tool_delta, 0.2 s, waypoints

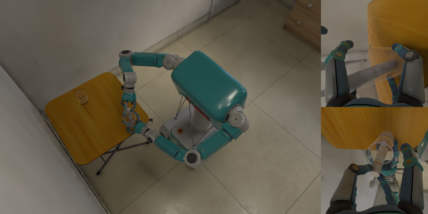R -171 1310 763, -9 88 -46, 97 -2 -24, 18, tips 0 -15 123, 75 0 122, 0 16 123, -75 0 122. L -167 1438 746, -73 25 63, 60 69 41, 105, tips 0 56 124, 65 0 123, 0 -62 124, -52 0 123. Camera 1971, 2 86 51, 100 -2 0

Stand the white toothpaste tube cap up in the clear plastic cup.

R514500526500500500485t500509495i501500500m500487494r499500500 L500500500500500500485t500497500i490500502m500507501r508500500
